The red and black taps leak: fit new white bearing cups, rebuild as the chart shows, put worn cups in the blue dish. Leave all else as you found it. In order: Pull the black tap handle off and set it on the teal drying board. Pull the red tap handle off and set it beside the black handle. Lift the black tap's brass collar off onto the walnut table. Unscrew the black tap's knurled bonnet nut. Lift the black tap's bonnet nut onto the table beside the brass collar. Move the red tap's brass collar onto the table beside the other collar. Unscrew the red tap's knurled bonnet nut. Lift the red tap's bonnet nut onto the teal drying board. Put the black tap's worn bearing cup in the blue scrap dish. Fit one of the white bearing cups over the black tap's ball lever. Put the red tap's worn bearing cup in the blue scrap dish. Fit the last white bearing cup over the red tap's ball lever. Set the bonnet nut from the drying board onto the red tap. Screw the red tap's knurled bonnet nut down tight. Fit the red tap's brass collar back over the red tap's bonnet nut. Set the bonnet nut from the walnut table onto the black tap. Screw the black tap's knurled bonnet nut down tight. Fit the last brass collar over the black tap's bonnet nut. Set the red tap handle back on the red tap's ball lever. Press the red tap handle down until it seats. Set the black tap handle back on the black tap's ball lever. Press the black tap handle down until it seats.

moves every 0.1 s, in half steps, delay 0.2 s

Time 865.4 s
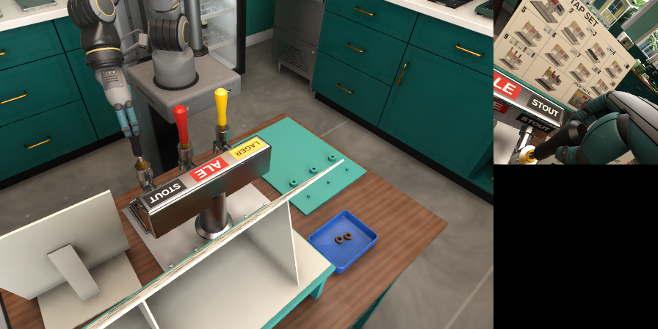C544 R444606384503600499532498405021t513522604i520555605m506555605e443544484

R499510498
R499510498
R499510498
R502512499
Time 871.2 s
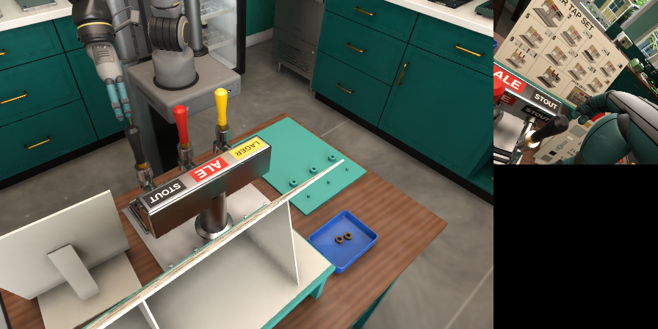C544 R438595395500600500532500405061t512503604i520575605m506578606e444542496

R465456542
R474468532
R482480520
hold
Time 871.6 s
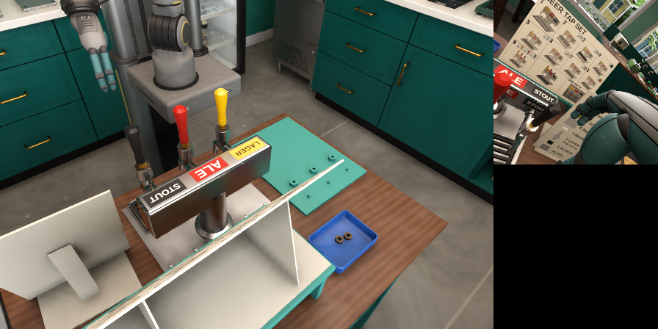C544 R431587403500600500532500405060t512503604i520576605m505576606e445542501

hold
hold
hold
hold
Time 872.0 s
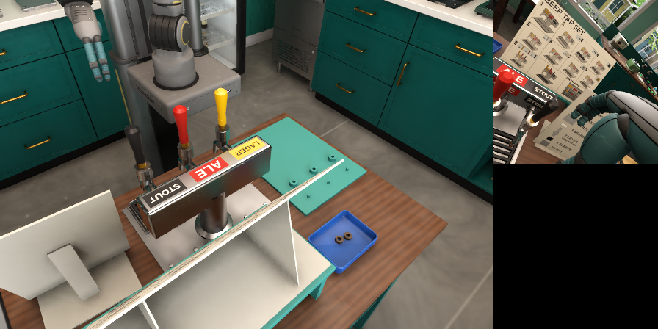C544 R429585405500600500532500405060t512503604i520576605m505576606e445542502

hold
hold
hold
hold
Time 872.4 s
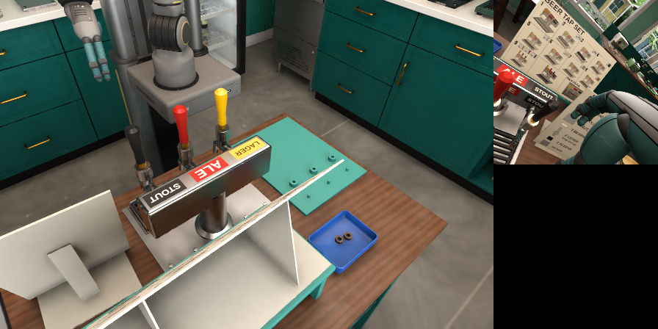C544 R429585405500600500532500405060t512503604i520576605m505576606e445542502

hold
hold
hold
hold
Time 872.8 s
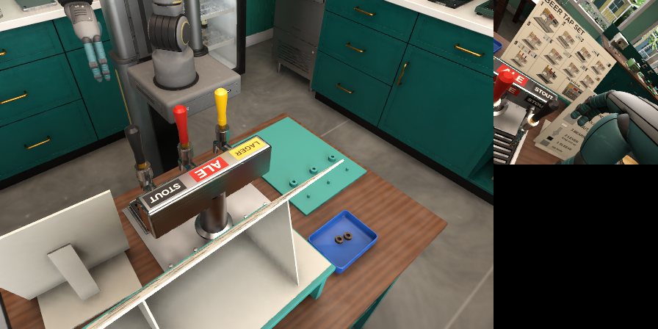C544 R429585405500600500532500405060t512503604i520576605m505576606e445542502

done
